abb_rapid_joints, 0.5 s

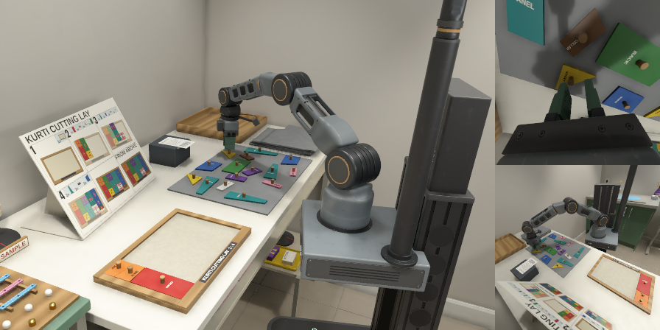R joints 48 54 59 0 67 -65, 459 -444 56, 0 1 -100, -29 96 0, 25. Torso joints 424. Base. Camera 255 1140 651, 7 -92 -39, -99 -10 5
MoveAbsJ [48.1,54.0,59.2,0.2,67.0,-65.1], vmax, fine, tool0;
g_MoveTo 25.3;
Set_torso [424.4];
Set_base [0.0,0.0,0.0];

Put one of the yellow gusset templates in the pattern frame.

MoveAbsJ [48.9,56.6,55.2,-0.3,68.5,-66.2], vmax, fine, tool0;
